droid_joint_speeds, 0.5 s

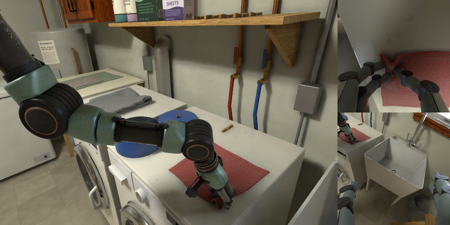R joints 27 27 77 77 -78 2, 640 -266 317, 44 72 -53, 89 -29 35, 126, tips 0 -75 146, 12 74 147, -12 74 147. L joints 13 4 68 -10 -65 -45, 539 317 21, 27 22 -94, -67 74 -2, 10, tips 0 10 146, 12 -24 147, -12 -12 147. Torso joints 930. Camera 466 -113 492, -11 90 -43, 99 10 -6

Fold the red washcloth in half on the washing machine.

[0.00, 0.00, 0.00, 0.00, 0.00, 0.00, 0.00, 0.000, 0.000, 0.000, 0.000, 0.000, 0.000, 0.000, 0.000, 0.000, 0.00, 0.00, 0.00, 0.00, 0.00, 0.00, 1.00, 0.000, -0.029, -0.012, 0.000, 0.014, -0.006, 0.000, 0.024, -0.008, 0.000]
